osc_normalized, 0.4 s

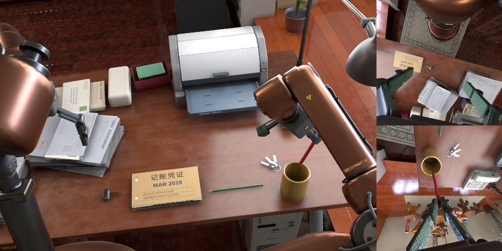R 530 -610 983, 22 -54 -81, 93 38 0, 11. L 494 58 1101, 0 0 -100, 0 100 0, 138. Camera -160 -258 1810, 69 -1 -73, -9 -99 -7

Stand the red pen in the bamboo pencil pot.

[-0.018, 0.057, -0.265, 0.000, 0.000, 0.001, 1.00, 0.000, 0.001, 0.000, 0.000, 0.000, 0.001, -1.00]
